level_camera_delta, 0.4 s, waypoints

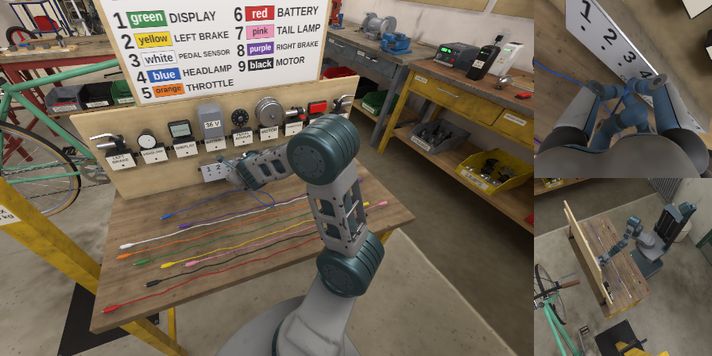R -107 597 648, -24 67 70, 94 0 33, 3, tips 0 -10 157, 23 0 157, 0 12 156, 23 0 98. Base. Head -27 43. Camera 670, 0 69 73, 100 0 0

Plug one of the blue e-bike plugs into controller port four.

R496500512500500500497t500501500i501500500m500499499r500500500 B500500500 E501500
